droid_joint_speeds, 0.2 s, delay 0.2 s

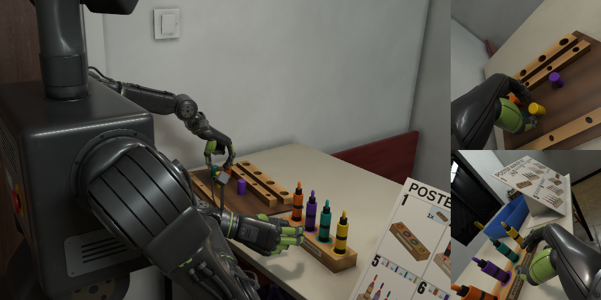R joints 32 -8 -74 76 131 107 -9, 505 35 844, 96 8 -28, 8 -100 0, 33, tips 15 23 124, 24 70 125, 6 71 125, -10 40 66, -22 39 59. L joints 76 67 -93 76 85 -37 5, 563 452 834, 0 0 -100, -99 11 0, 35, tips 15 -22 125, 24 -72 125, 6 -72 125, -10 -40 66, -21 -39 60. Torso joints 390. Base. Camera -148 -699 1405, 50 79 -36, 85 -53 2

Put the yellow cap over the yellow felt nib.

[0.00, 0.00, 0.00, 0.00, 0.00, 0.00, 0.00, 0.66, 0.000, 0.000, 0.000, 0.000, 0.000, 0.000, 0.000, 0.000, 0.000, 0.000, 0.000, 0.000, 0.000, 0.000, 0.000, -0.03, -0.02, -0.01, -0.02, -0.02, 0.03, 0.03, 0.63, 0.000, 0.000, 0.000, 0.000, 0.000, 0.000, 0.000, 0.000, 0.000, 0.000, 0.000, 0.000, 0.000, 0.000, 0.000, 0.000, 0.000, 0.000, 0.00]
